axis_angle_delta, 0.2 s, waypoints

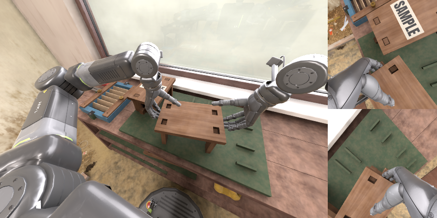R 458 -31 198, -3 82 -57, 13 -57 -81, 95, tips 15 -9 124, 20 101 126, 4 103 125, -13 101 122, -28 100 104. L 409 172 188, 21 -61 -76, 11 -76 64, 96, tips 15 8 124, 21 -102 125, 4 -102 125, -12 -102 122, -28 -101 104. Base. Camera 124 37 526, 60 32 -73, 43 -90 -5

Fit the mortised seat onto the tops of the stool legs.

right position: -0.3 1.2 -0.8; rotation: 0.96 0.17 -0.20 3.4; gripper: 8.1; index: 0.1 -0.2 0.0; middle: -0.1 -2.8 0.1; ring: 0.0 -0.4 0.1; little: 0.0 0.2 0.0
left position: 0.1 -1.1 -0.8; rotation: -0.96 -0.02 -0.27 2.5; gripper: 8.0; thumb: 0.0 0.0 0.0; index: 0.0 1.7 0.4; middle: 0.0 1.9 0.1; ring: 0.0 0.2 0.1; little: 0.0 -0.1 0.0
base: 0.0 0.0 0.0
